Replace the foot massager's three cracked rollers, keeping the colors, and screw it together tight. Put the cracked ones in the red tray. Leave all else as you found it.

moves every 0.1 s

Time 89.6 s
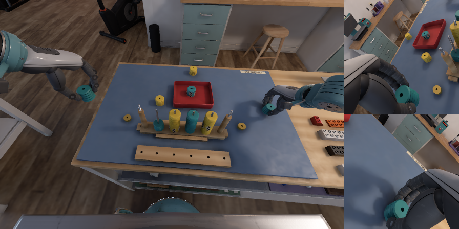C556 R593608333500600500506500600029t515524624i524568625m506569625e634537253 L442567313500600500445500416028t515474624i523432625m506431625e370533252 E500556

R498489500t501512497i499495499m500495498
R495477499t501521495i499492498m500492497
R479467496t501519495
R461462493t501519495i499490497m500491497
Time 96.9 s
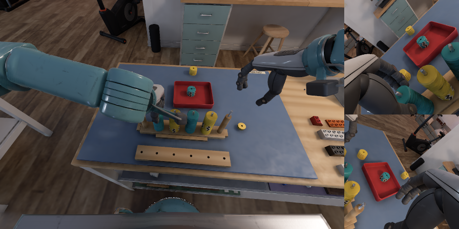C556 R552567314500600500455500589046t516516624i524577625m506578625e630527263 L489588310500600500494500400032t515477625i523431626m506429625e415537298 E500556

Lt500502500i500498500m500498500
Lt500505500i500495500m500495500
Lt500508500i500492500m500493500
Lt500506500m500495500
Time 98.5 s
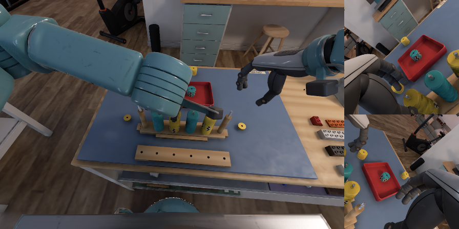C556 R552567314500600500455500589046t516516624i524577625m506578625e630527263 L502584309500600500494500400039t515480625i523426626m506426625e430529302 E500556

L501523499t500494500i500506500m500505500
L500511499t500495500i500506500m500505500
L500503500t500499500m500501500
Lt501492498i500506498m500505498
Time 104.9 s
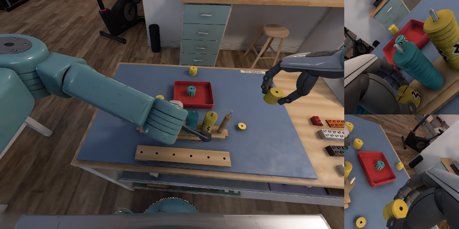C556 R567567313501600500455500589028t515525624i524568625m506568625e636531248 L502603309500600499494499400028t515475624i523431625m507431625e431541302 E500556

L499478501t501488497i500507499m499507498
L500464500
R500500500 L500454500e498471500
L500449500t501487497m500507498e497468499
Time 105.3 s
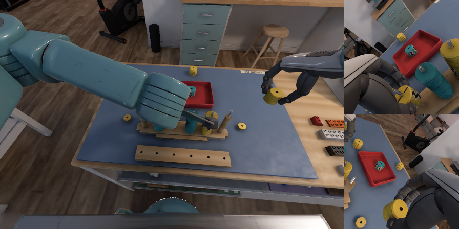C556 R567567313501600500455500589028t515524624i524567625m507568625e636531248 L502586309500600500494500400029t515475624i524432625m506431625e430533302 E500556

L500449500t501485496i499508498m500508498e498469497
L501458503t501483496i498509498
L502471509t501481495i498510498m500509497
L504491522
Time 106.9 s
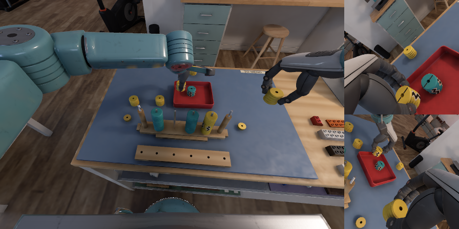C556 R567567313501600500455500589028t516525624i524568625m507568625e635531248 L508595350499600500494500400028t514475624i524432626m506431625e437538303 E500556

L500509500
L500519499
L500525499
L500526500t502483496i499508498
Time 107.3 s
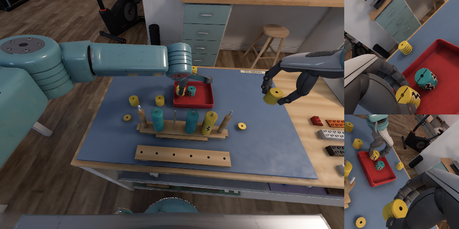C556 R567567313501600500455500589028t516525624i524568625m507568625e636531248 L508601350499600500494499400028t514475624i524432626m506431625e438542303 E500556

L500519500t501492499i500504499m500504499
L500509500t500501500i500499500m500499500
hold
Lt500501500i500498500m500498500
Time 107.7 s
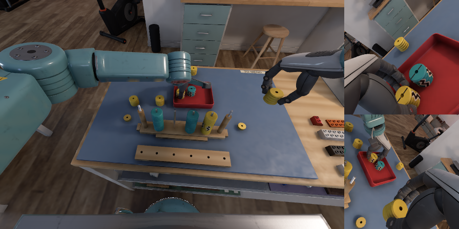C556 R567567313501600500455500589028t516525624i524568625m507568625e636531248 L508606350500600500494500400032t514477624i524431626m506430625e438545303 E500556

Lt500501500i500498500m500498500
Lt500503500i500496500m500496500
L500500500t501506500i500493500m500494500
Lt501505500m500496500
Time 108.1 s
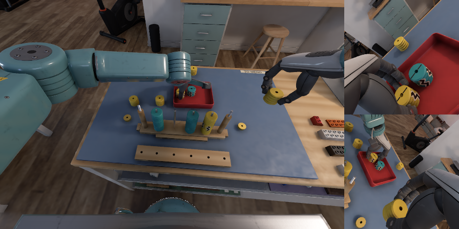C556 R567567313501600500455500589028t516525624i524568625m507568625e636531248 L508607350500600500494500400040t515481624i524426626m506425625e438545302 E500556

hold
hold
L500488500t500502500i500498500m500498500
L499477499e496484501
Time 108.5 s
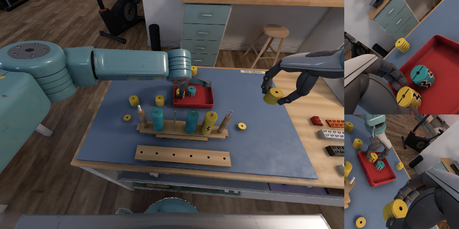C556 R567567313501600500455500589028t516525624i524568625m507568625e636531248 L508603350500600500494500400045t515483624i524423626m507423625e438544302 E500556

L491474497
L481479492
L464488487
L453496482
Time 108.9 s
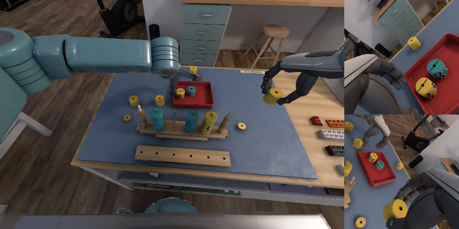C556 R567567313501600500455500589028t516525624i524568625m507568625e635531248 L500596347500600500494500400047t515484624i524422626m507422625e428538302 E500556

L456501483e456497490
L468503487e469497491
L484502494
L495501498
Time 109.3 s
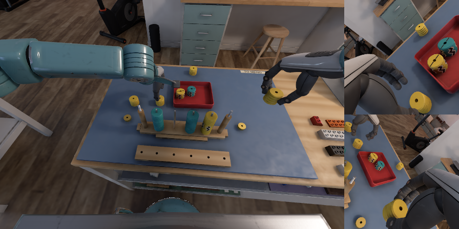C556 R567567313501600500455500589028t516525624i524568625m507568625e636531248 L486597341500600500494500400047t515484624i524422626m507422625e414538298 E500556

hold
hold
L502511500
L503521499t500497500i500503500m500503500
L502526499t500491500i500509500m500509500
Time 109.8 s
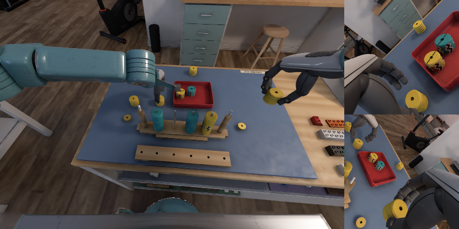C556 R567567313501600500455500589028t516525624i524568625m507568625e636531249 L487600341499600499494499400047t515484624i524422626m507422625e415540298 E500556

L501523500t500498500i500501500m500501500
L501515500t501491499i499504499m500503499
L500506500t500498500i500504500m500503500
L500501500t500496500m500505500
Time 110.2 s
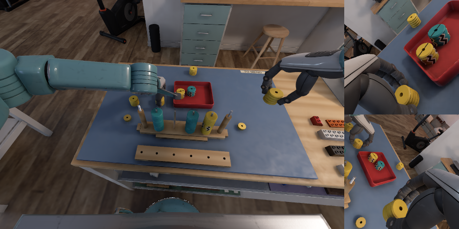C556 R567567313501600500455500589028t516525624i524568625m507568625e635531248 L487608341499600500494500400033t515476624i524428625m507427625e416544298 E500556

Lt500498500i500504500m500504500
Lt500499500i500501500m500501500
Lt501491498i499504499m500503499
L500498500t501484496i499507498m500507498
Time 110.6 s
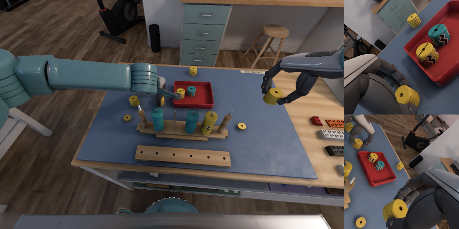C556 R567567313501600500455500589028t516525624i524568625m507568625e635531248 L487608341500600500494500400030t515475624i524431625m507430625e416544298 E500556

L501488498t501481495i499509498m499509497e499491501
L502476495e499484501
L507463484t502482495i499510498m499510497e501479502
L513454472e505475503
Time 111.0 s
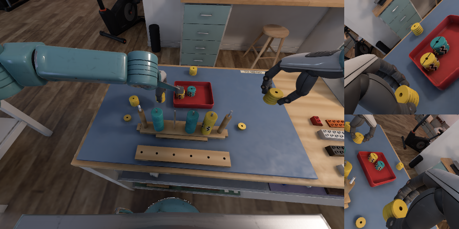C556 R567567313501600500455500589028t516525624i524568625m507568625e636531248 L490596336500600500494500400028t515474624i524432625m506431625e416539298 E500556

L517450462e509473503
L519450457e516471503
L520453455e521473504
L520458457e525473503
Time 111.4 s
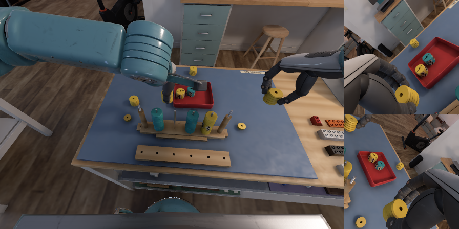C556 R567567313501600500455500589028t516525624i524568625m507568625e636531249 L498576319500600500494500400028t515474624i524433625m506431625e422527300 E500556

L516467466
L511476475
L505489487
L502496496
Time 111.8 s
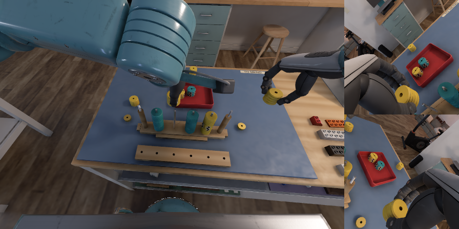C556 R567568313501600500455500589028t516525624i524568625m507568625e635531249 L502568310500600500494500400028t515474624i524433625m506431625e429520301 E500556

hold
L500500500
L500502500
L501511499
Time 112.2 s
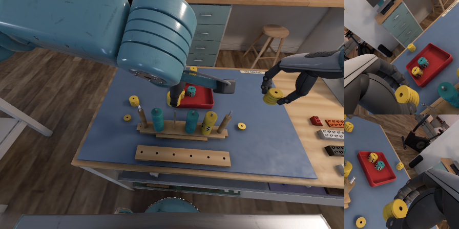C556 R567568313501600500455500589028t516525624i524568625m507568625e635531249 L502568310500600500494500400028t515474624i524433625m506431625e429520301 E500556

L503520498
L503523498
L502523499
L500530500t501482495m500509497
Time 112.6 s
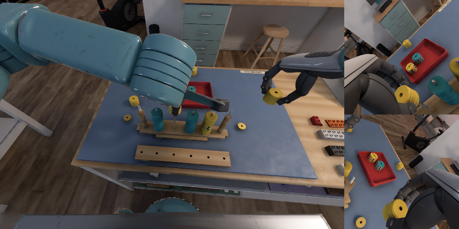C556 R567568313501600500455500589028t516525624i524568625m507568625e635531249 L503578310500600500494500400028t515474624i524433625m506431625e430526302 E500556

Rt501518495m500492496 L500538500
L500545500e502523502
L500547500e503524501
L500540500e503523500
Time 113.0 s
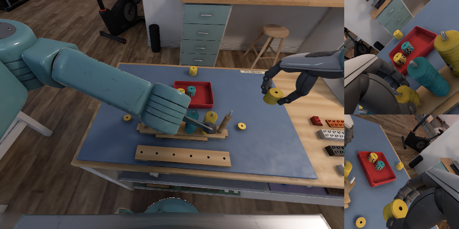C556 R567567313501600500455500589028t516524624i524568625m507568624e635531248 L503595309499600499494499400028t515474624i524433625m506431625e431535302 E500556

L500530500t500486497i499507498m500507498e502518500
L500518500t500495499i500502499m500502499
Lt500501500i500499500m500499500
L500501500i500498500
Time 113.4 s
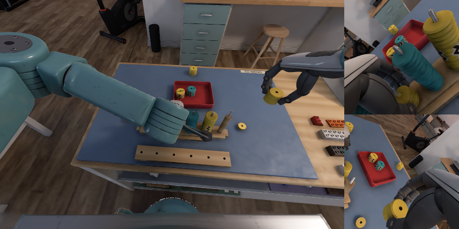C556 R567567313501600500455500589028t516524624i524568625m507568624e635531248 L503603309500600499494499400030t515476624i524432625m506430625e432540302 E500556

Lt501502500i500498500m500498500
Lt500502500i500498500m500498500
Lt500506500i500493500m500494500
Lt500507500i500492500m500494500
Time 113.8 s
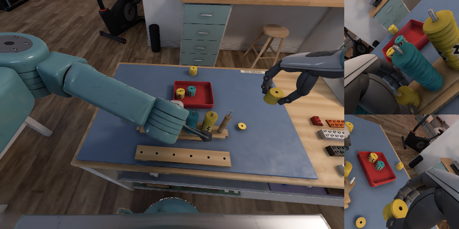C556 R567567313501600500455500589028t516524624i524568625m507568624e636531248 L503603309500600499494499400038t515480624i524427625m506426625e432541302 E500556

hold
hold
L500486500
L500471500
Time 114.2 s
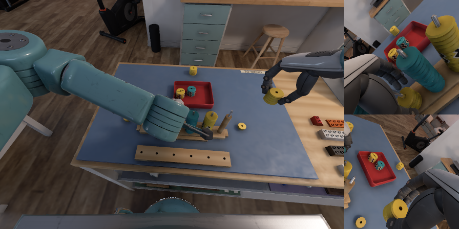C556 R567567313501600500455500589028t516524624i524568625m507568624e636531248 L503599309500600500494500400047t515484624i524422625m506422625e432540302 E500556

L500458500e497474500
R498500501 L500452500e497470499
R489500504500502500500 L499452500e496471498
R476500508500505500500 L495457500500502500500e493475496
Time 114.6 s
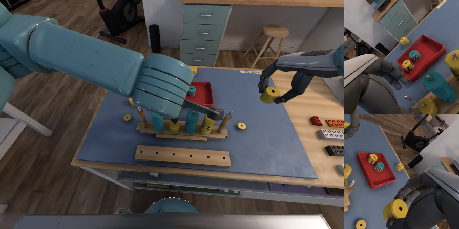C556 R564567314501600500457500590028t516524624i524568625m507568624e635530251 L502580309500600500494500400047t515484624i524422625m506422625e430528302 E500556

R460500511500510500500 L480465502500507500500
R446500512501513500500 L462472504500512500500
R437500509501514500500e455480571 L444480505500517500500
R434500504500515500500e443479570 L434487505499521500500
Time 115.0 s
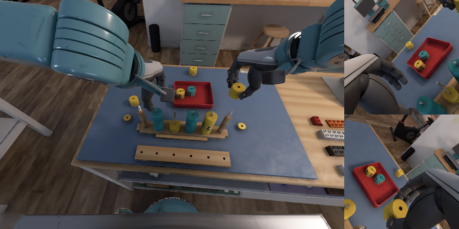C556 R544568318501600500472500596028t515524624i524568625m507568624e622524275 L488570310500600500478500402047t515484624i524422625m506422625e410523295 E500556

R433499498500516501500e433478563 L431492504499523500500
R433499494500516501500m499492498 L434496504500522500500
R437499489501515500500 L447498504500517500500
R442500485501513500500 L463500503500512500500
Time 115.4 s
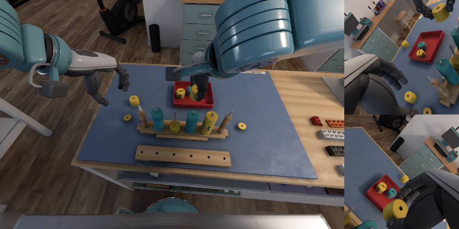C556 R514567314501600500497500600028t515525624i524568625m506568625e591516298 L460567311500600500448500414047t515484624i524422625m506422625e380529270 E500556

R456501486500510501500 L481500502500506501500
R470501489500506501500e461493508 L494500501500502501500
R485500494500503500500 L500500501
R495500498500501500500
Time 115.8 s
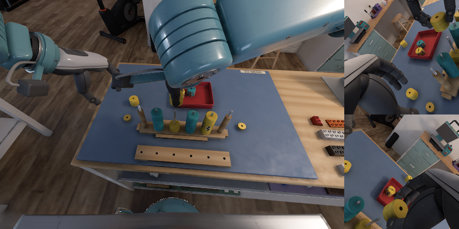C556 R503567310501600500505500600028t515525624i524568625m506568625e572513302 L457567312500600500445500416047t515484624i524422625m506422625e376530265 E500556

hold
hold
R499511498
R498523497
